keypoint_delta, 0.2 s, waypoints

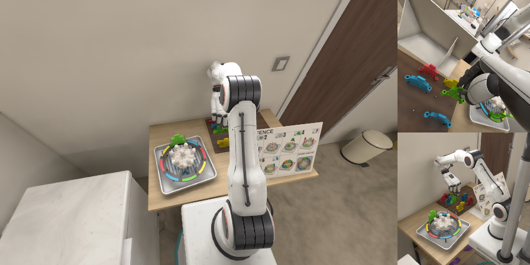R 145 652 598, 2 100 -5, 18 -5 -98, 2, tips 21 53 176, 34 75 178, 9 77 178, -14 57 88, -30 57 79. Base. Camera 1635, 0 77 63, 100 0 0

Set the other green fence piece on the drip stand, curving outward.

R473462465502499493501499502t501515495i498491497m500493497r500501496l500501497 B500500500
